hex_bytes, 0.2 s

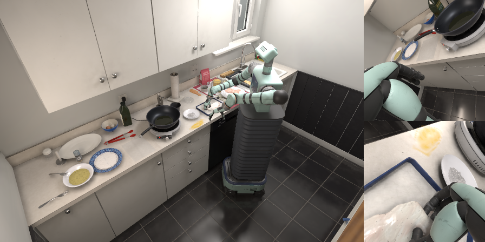R 216 1317 1833, 12 99 10, -77 15 -62, 14, tips 14 16 90, 16 49 92, 6 36 62. L 221 990 1258, 0 100 0, 100 0 -4, 81, tips 13 10 103, 18 -89 104, 3 -89 105. Base. Camera 1322, -2 62 78, 100 3 0

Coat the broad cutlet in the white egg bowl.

800800800800800800D7B8008008007FD7F1802800800800800800800800800800000800800800800800800800800800800800800
